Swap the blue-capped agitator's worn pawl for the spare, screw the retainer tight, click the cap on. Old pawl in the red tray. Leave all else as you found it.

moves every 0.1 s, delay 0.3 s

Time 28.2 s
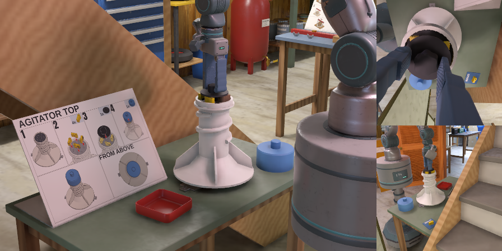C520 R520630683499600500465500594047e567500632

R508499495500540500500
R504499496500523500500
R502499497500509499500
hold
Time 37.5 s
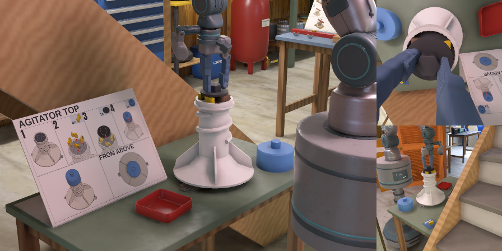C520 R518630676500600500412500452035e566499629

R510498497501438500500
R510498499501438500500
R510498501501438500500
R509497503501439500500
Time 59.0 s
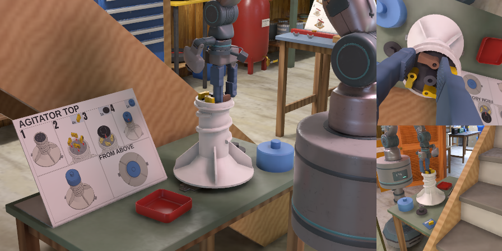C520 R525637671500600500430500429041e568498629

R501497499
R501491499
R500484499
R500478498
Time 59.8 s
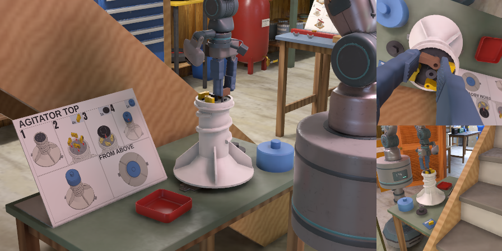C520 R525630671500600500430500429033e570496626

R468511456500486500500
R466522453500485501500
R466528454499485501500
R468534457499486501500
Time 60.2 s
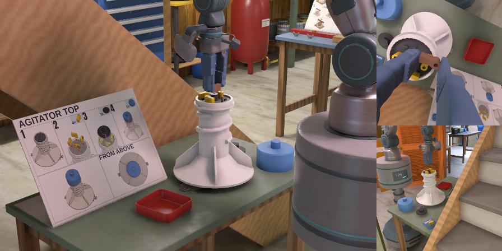C520 R516627660501600500439501421033e570494620

R469537459499487501500
R471541461499488501500
R473543463499488501500
R476547466500489501500
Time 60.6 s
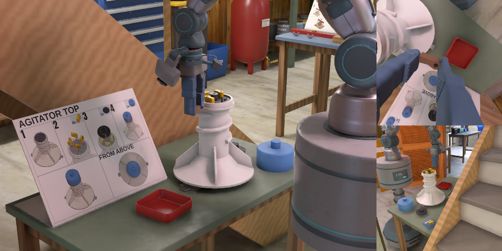C520 R502639642501600500456501410033e557499616

R478549469500491501500
R481552473500493501500
R484553478499494501500
R489550484499495501500
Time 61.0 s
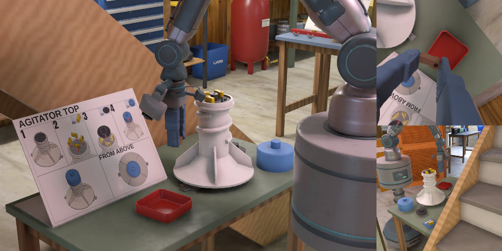C520 R491657627501600500472501404033e540509613

R493543489500496501500
R497534494500498501500
R498526497
R500517499
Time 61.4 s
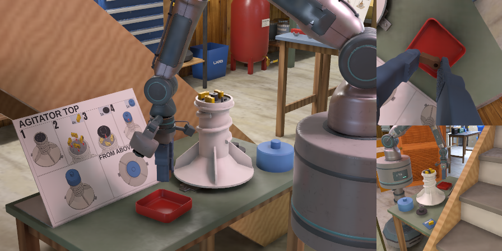C520 R485678619501600500480500402033e525525610

R500510499
hold
hold
hold
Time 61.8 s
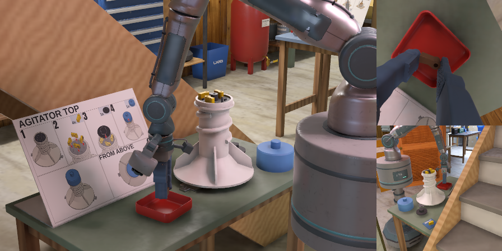C520 R484688618500600500481500402033e519535610

hold
R500505501
R499511501
R500517501
R500518500
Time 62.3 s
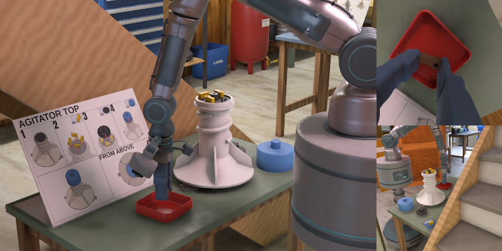C520 R484689618500600500481500402033e518536610

R501515500
R502510500
R501504500
R501501500
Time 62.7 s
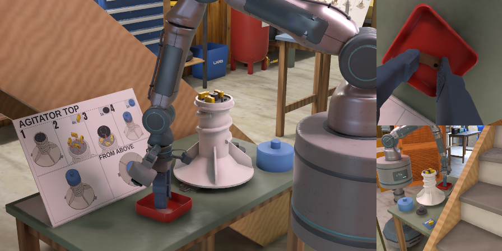C520 R483696618501600500481500402033e516541611

hold
hold
R501499500
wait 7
R501499500500500500510
R501499500500500500508
hold
hold
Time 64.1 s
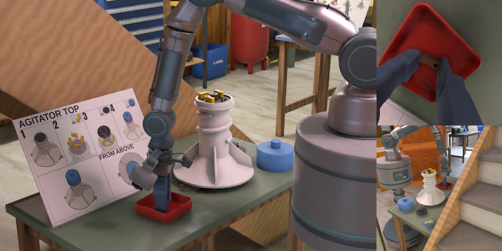C520 R484698618500600500481500402033e515544612

R501498499
R501499498
R500498498
R500491498
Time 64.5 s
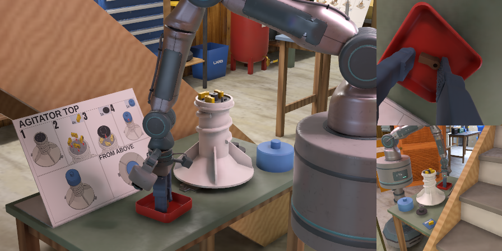C520 R484698618501600500481500402041e515544612

R501482499
R502476499
R502472500
R500464501500500501500
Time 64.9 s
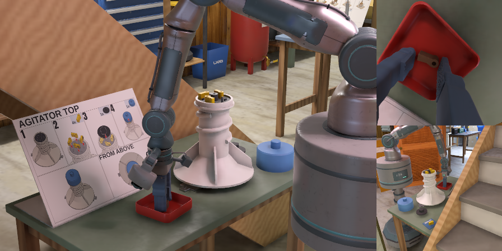C520 R483696618500600500481500402041e515543611

R500453503
R500443507500500501500
R499437511500501502500
R497435518500503502500
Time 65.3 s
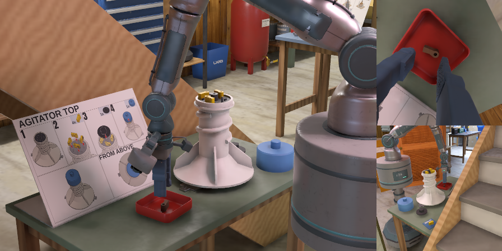C520 R483684618499600500481500402041e520534610

R497437525500504502500
R497442534500506501500
R498449542501507501500
R498459551501509502500
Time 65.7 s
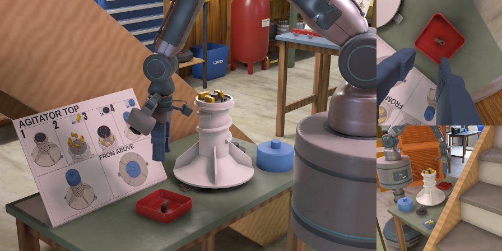C520 R482659624497600500478499402041e533516610

R499468557501510502500
R502480563501511502500
R504489565501511502500
R507499566502511502500
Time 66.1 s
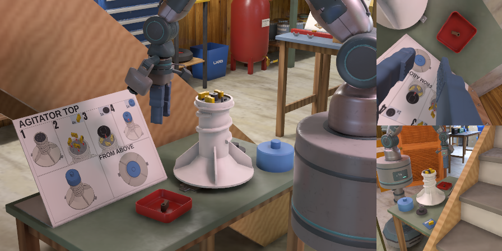C520 R481640642494600501468499405041e545506615

R509506566502511503500
R512512565502510503500
R514517564502510502500
R516521562503509502500
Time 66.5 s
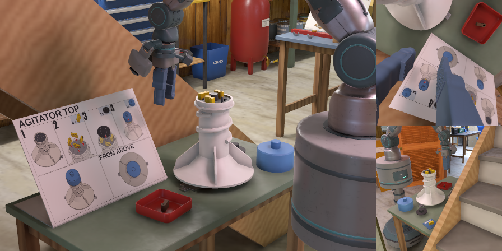C520 R482637668491600503454499411041e548508626

R517524560503509502500
R519526558503509502500
R520528557503508502500
R522531555503508502500
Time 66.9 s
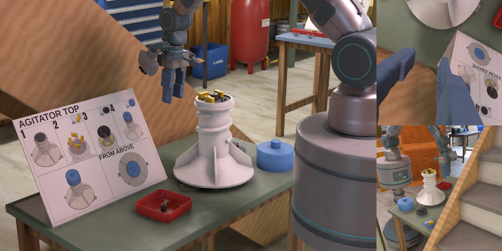C520 R487644694489599506442498418041e548516640

R524532554503508502500
R525534552503508502500
R526535551503507502500
R527537549503507502500
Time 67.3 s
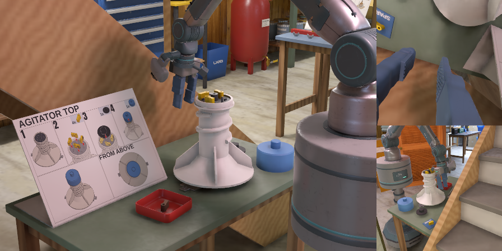C520 R495656717488599510433499426041e550528654

R528537547503507501500
R529537543503507501500
R527535539503506501500
R524531531502505501500
